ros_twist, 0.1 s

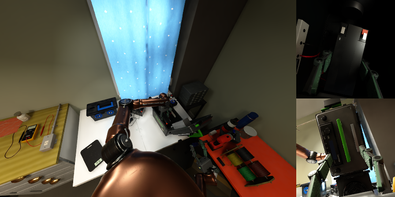R 499 4 226, 20 77 60, 97 -25 0, 80. L 564 363 81, -8 -30 -95, -97 26 0, 64. Camera 63 62 1010, 44 51 -74, 75 -66 0

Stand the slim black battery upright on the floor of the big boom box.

right_twist: {linear: {x: 0.000, y: 0.000, z: 0.000}, angular: {x: 0.00, y: 0.00, z: 0.00}}
right_gripper: {position: 0.080}
left_twist: {linear: {x: 0.004, y: 0.000, z: -0.001}, angular: {x: 0.00, y: 0.00, z: 0.00}}
left_gripper: {position: 0.054}
